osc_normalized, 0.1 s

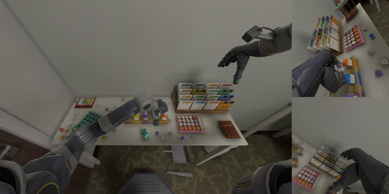R 484 -343 434, 0 0 -100, 100 0 0, 96, tips 15 -12 123, 21 106 124, 4 106 125, -13 107 122, -28 104 102. L 484 -85 118, 19 7 -98, -36 93 0, 2, tips 18 -34 106, 19 -57 108, 6 -45 66, -10 -42 58, -22 -41 52. Base. Head 0 48. Camera 113 -2 693, 67 0 -74, 0 -100 0

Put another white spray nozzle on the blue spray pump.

[0.000, 0.000, 0.000, 0.000, 0.000, 0.000, -1.00, 0.000, 0.000, 0.000, 0.000, 0.000, 0.000, 0.000, 0.000, 0.000, 0.000, 0.000, 0.000, 0.000, 0.000, 0.000, 0.037, 0.034, -0.005, 0.000, 0.001, -0.082, 1.00, 0.000, 0.000, 0.000, 0.000, 0.000, 0.000, 0.000, 0.000, 0.000, 0.000, 0.000, 0.000, 0.000, 0.000, 0.000, 0.000, 0.000, 0.000, 0.000, 0.000]
